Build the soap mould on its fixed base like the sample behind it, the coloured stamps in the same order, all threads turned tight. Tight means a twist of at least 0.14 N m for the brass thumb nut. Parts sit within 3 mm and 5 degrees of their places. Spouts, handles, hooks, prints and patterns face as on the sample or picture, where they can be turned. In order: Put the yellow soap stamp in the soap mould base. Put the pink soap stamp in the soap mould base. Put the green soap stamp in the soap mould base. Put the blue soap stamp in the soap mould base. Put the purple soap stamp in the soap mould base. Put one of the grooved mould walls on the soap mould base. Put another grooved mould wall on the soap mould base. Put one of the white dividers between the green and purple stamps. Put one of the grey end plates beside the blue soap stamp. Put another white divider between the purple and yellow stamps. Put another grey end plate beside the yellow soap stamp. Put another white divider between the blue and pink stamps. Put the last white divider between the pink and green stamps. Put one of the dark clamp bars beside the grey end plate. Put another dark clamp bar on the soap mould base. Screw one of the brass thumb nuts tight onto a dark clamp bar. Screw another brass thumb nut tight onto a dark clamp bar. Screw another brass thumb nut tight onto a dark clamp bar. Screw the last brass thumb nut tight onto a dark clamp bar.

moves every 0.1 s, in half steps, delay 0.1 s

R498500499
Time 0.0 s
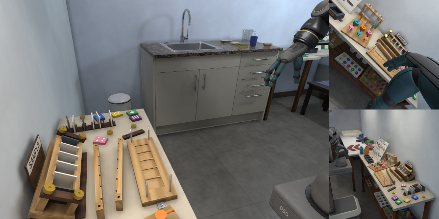C527 R594554404500600500404500473080t513490603i520589604m505590605e628510337

hold
Ri501500500
Rm501500500
Ri502500500m502500500
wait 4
Ri500499500
Rt500506501i500492501m500494500
Rt500510501m500489500
Rt500508501i500493501
Rt500506500i500496500m500495500
Rt500504501i500497500
Rt500513501i500493501m500495500
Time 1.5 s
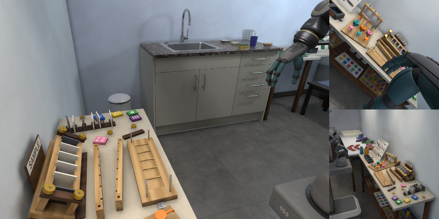C527 R594554404500600500404500473067t513499605i520579605m505579605e628510337

Rt499500500i501500500m500499500
Rt500498499i500501500
hold
hold
hold
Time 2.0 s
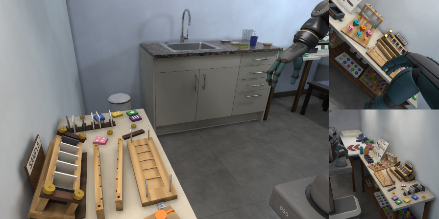C527 R594554404500600500404500473065t513501604i520578606m505578605e628510337

hold
R496498501
hold
hold
R496500501
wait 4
B500496500
B501489500
B502481500
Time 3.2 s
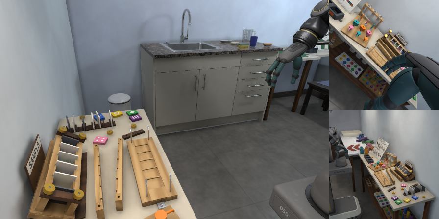C527 R593553404500600500404500473065t513500604i520578606m505578605e628510339

B503474501
B504467501
B505460501
B506453501
B506448501
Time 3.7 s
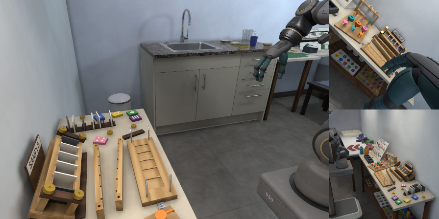C527 R587553420500600500404500472065t513500604i520578606m505578605e621510356

B506443501
B507438501
R497500501 B508434501
B508431501
B508428501
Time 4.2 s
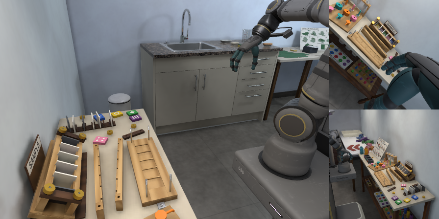C527 R574554449500600500404500472065t513500604i520578606m505578605e608510386

B508426502
B509426502
B509426502
B509426501
B508427501
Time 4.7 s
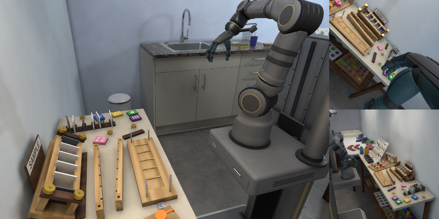C527 R559554485500600500404500471065t513500604i520578606m505578605e593510422

B508430501
B508433502
B507437502
B507441501
B506446501
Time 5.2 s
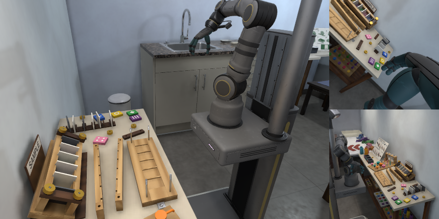C527 R544554518500600500404500471065t513500604i520578606m505578605e579510454

B506451501
B505457501
B504464500
B503471500
B502479500
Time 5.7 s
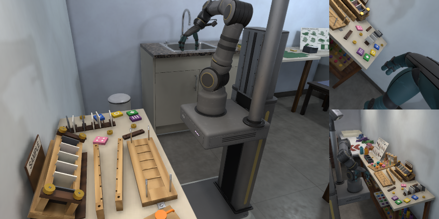C527 R535554539500600500404500471065t513500604i520578606m505578605e571510473

B501486501
B501493501
hold
hold
hold
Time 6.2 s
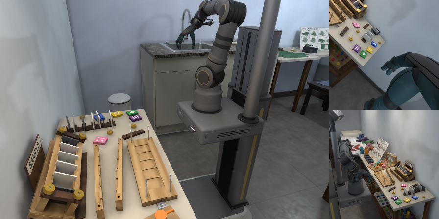C527 R533554543500600500404500471065t513500604i520578606m505578605e569510477

hold
hold
R480502491500498500500
R460508482500496500500
R427520468500492500500
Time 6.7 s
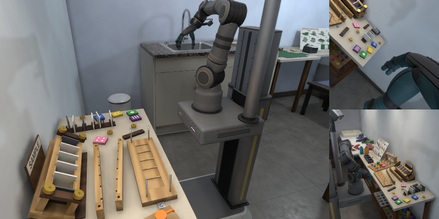C527 R531554542500600500405500470065t513500604i520578606m505578605e570510476

R402536459500490500500
R388548452500488500500
R381556447500488500500
R379560447500488500500
R379562445500488500500
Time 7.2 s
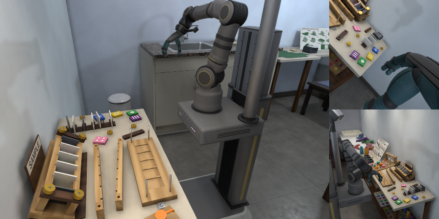C527 R509563532500600500407500462065t513500604i520578606m505578605e569510477

R381566447500488500500
R383568448499488502500
R384572449499488502500
R384574449501488503500
R386576449502488501500
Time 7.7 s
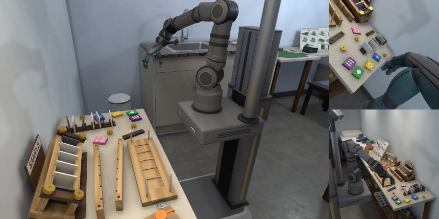C527 R485578521501600500411500454065t513500604i520578606m505578605e560508484

R388578450502488501500
R389582453500488500500
R391586453499488502500
R393592454499488502500
R399596456499490502500
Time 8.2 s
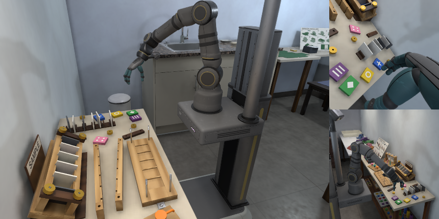C527 R463595511501600500416501446065t513500604i520578606m505578605e540510491

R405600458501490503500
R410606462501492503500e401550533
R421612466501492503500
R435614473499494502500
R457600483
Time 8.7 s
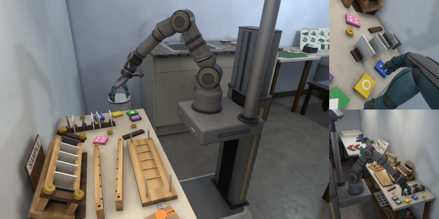C527 R445617503501600500419501441065t513500604i520578606m505578605e520520497

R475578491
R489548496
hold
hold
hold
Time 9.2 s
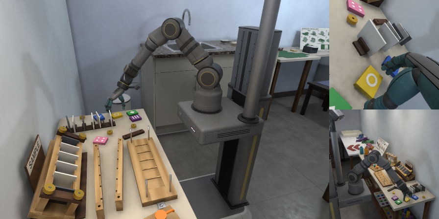C527 R442627502500600500420500441065t513500604i520578606m505578605e514526500

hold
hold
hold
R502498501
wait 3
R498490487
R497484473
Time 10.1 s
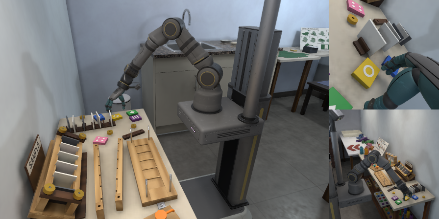C527 R442627502500600500420500441065t513500604i520578606m505578605e514526500

R496490463502500501500
R496504463
R497508473
hold
hold
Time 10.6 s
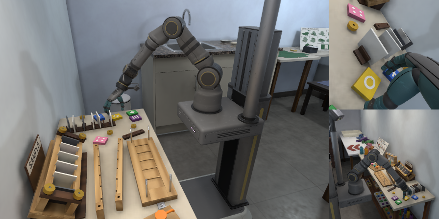C527 R441626496500600501420500441065t513500604i520578606m505578605e514525498

R498500499
hold
hold
R498514499t500506500i500496500m500495500
R499528497
R498536499t500506500m500495500
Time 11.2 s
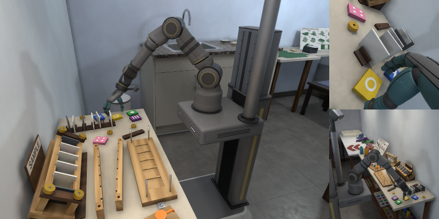C527 R441628495500600501420500441059t513504604i520576606m505575605e513526498

R500532500t500506500i500496500m500495500
R500520500t500505500i500496500m500495500
Rt500505500i500496500m500495500
Rt500500501i500496500m500499500
Ri500496500
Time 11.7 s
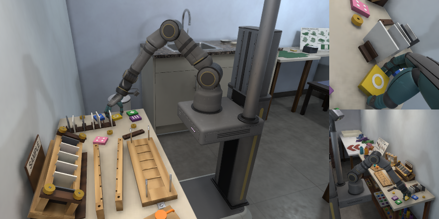C527 R441633495500600501420500441050t513508604i520571606m505570605e512528500

Ri500501500
Rt500508499i500499499m500497499
Rt501515498i500496500m500494499
Rt501519497i500492499m500492498
Rt501516498m500491499
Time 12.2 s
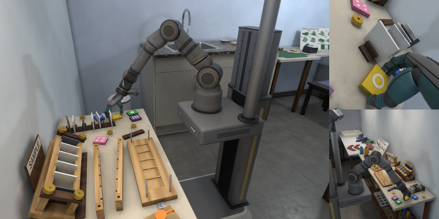C527 R441633495500600501420500441047t513510605i520571605m505570605e512528500

Rt501516497i499491499m500489498
Rt502516498
hold
Rt501517498m500491499
Rt500517498
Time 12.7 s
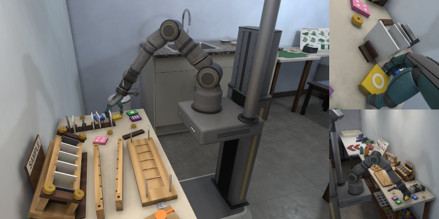C527 R441633495500600501420500441047t514510605i520570605m505569605e512528500

Rt499518498
Rt498518497m500491498
hold
hold
hold
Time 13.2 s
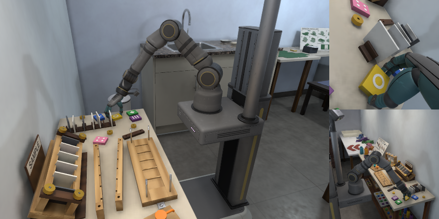C527 R441633495500600501420500441047t511510604i520570605m506570605e512528500

hold
R500480500
R500456500
R500420500
R501398496
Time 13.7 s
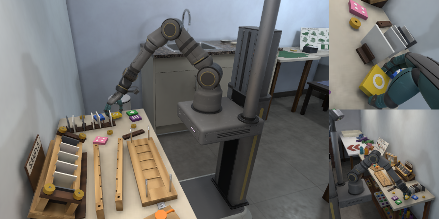C527 R441627495499600501420500441047t511510604i520570605m506570605e514525498

R509392482503502492500
R517404457503504486500
R533430425504508482500
R544454399506510483500
R554474381505510485500
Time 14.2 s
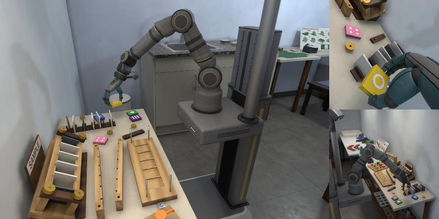C527 R446609485507600503418508444047t511510604i520570605m506570605e525516488

R556484376504510489500
R559490374503510491500
R559492374503510492500
R559494374502512494500
R559498374501512496500
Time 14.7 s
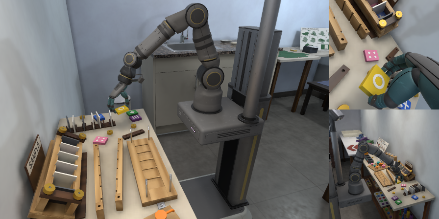C527 R459606459514599505415515450047t511510604i520570605m506570605e536511480

R559500374501512496500
R559502374503510499500
R559502374503510499500
R560504373500510500500
R560504373499512502500
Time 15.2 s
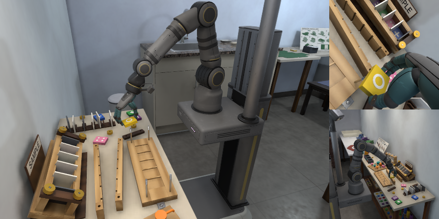C527 R471607433516599507412517457047t511510604i520570605m506570605e541510474

R559508374499512502500
R561510375501512504500
R560512377500512506500
R561514375497512508500
R558516376497512508500
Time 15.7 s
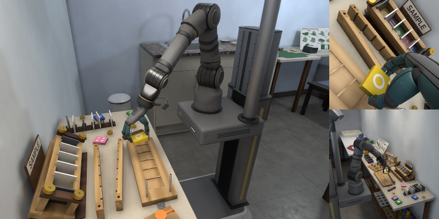C527 R484609406513599506408514464047t511510604i520570605m506570605e542512464

R558522376497512509500e521530416
R559530381497510514500e529536413
R554546394496510518500
R545560414493508521500
R527564446
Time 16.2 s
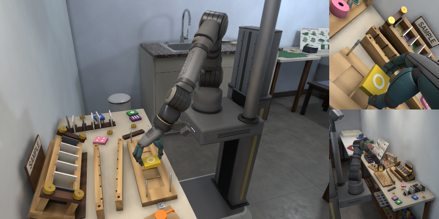C527 R495617383503600503404504471047t511510604i520570605m506570605e548520446

R514558473495502509500
R503538492
hold
hold
hold
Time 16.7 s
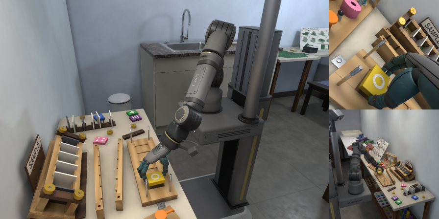C527 R497625379500600501404500472047t511510604i520570605m506570605e551525439

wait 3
R499498504
hold
hold
R497500501
R497500501502500501500
hold
hold
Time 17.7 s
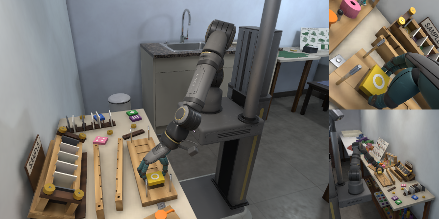C527 R497625379499600502404500472047t511510604i520570605m506570605e551525439

R497508501500502500500
R497518501501504503500
R497520501
R497516501
R499510502
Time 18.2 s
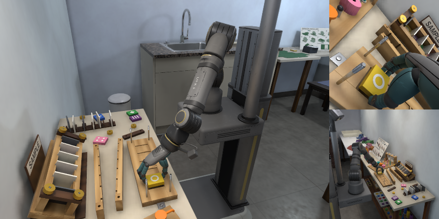C527 R497627379498600503404499473047t511510604i520570605m506570605e551527437

R499506502
hold
hold
R499494502
R499486502
R497480501
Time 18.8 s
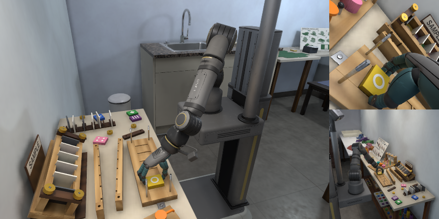C527 R497628379498600503404499473047t511510604i520570605m506570605e551527437

R497478501
R498484499
R500490500
hold
hold
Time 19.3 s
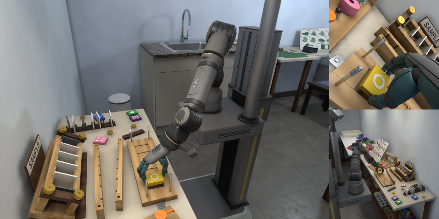C527 R497625379498600503404499473047t511510604i520570605m506570605e551526439

hold
R499508502
R499516502
R499520502
R499516502
R499510502
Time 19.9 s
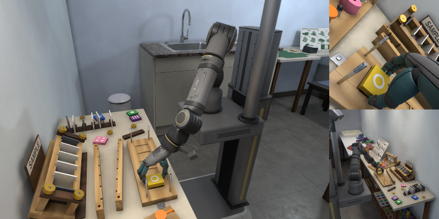C527 R497628379498600503404499473047t511510604i520570605m506570605e551527437

R499506502
hold
hold
R497494501
R497486501
R497478501
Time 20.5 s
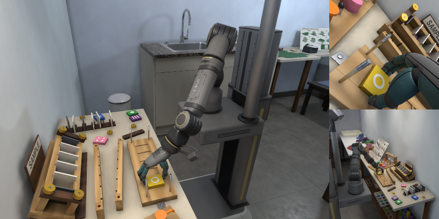C527 R497628379498600503404499473047t511510604i520570605m506570605e551527437

R499476502
hold
hold
hold
hold
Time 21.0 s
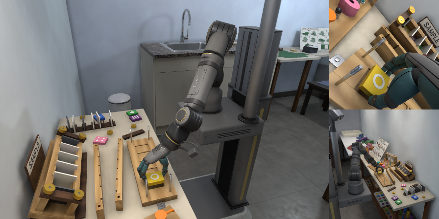C527 R497625379498600503404499473047t511510604i520570605m506570605e551526439

R497506501499500497500
R498512499
R498516499
R500516500
R499514502
R499510504
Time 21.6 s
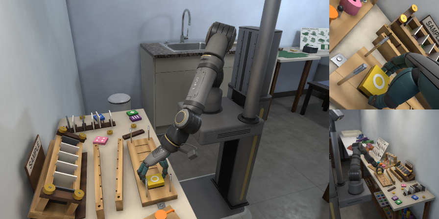C527 R497628379499600502404500473047t511510604i520570605m506570605e551527437

hold
R499502502
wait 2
Rt502509499i500496500m500495499
Rt501500500i500499500m500499500
R499500502t500499500i500501500m500501500
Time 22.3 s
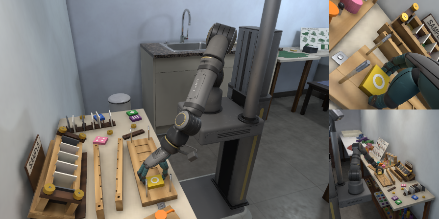C527 R497628379499600502404500473048t511509604i520570605m506570605e551527437

Rt500499500i500502500m500502500
Rt499499500i500503500m500503500
Rt500498500i500503500m500503500
Rt500493500i500507500m500507500
Rt501492500i500505500m500507500
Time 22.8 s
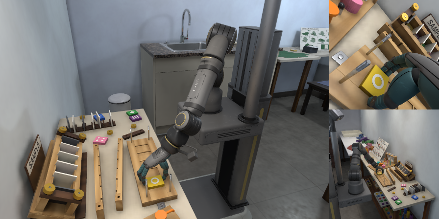C527 R497628379499600502404500473055t511507604i520574605m506574605e551527437

Rt502493500m500506500
Rt501498500i500499500m499504500
Rt501501500i500499500
R497498501
R497496501
Rt500501500m500500501
Rm500497500
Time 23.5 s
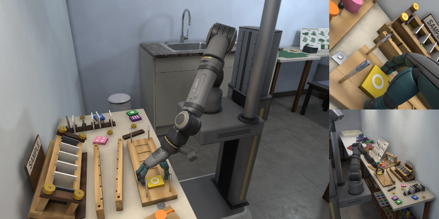C527 R497628379499600502404500473064t513502604i520576605m505580605e551527437

Rm501496500
hold
hold
hold
R499480502t500498500i500502500m500502500
R496460505
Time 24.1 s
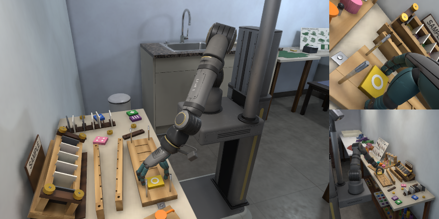C527 R497628379499600502404500473061t513502604i520576605m506576605e551527437

R480440521498504499500
R461432539498508499500
R437442565500512500500
R420458582500514500500
R409476595500516500500
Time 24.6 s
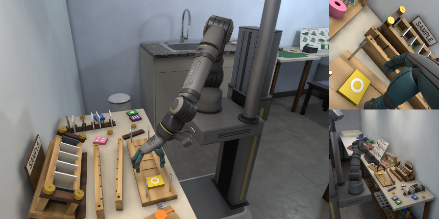C527 R490617386499600502403500478065t513500604i520578605m506578605e548520446

R404486598500518500500
R403494600498518499500
R403498600498518499500
R403502600498516499500
R405506600500516500500
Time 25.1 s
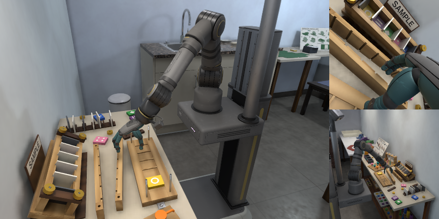C527 R471614406500600501401500490065t513500604i520578605m506578605e541518452

R405510600500516500500
R405514600500516500500
R404518598499518502500
R404524598499518502500
R410532593500516500500
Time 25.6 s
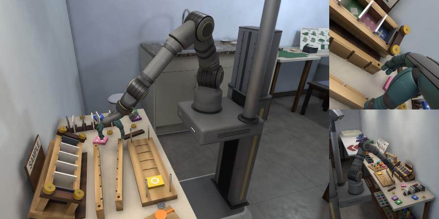C527 R451617426500600501400500502065t513500604i520578605m506578605e531521454

R417540585498514499500
R437542565498510499500
R459540543
R479528522499504502500
hold
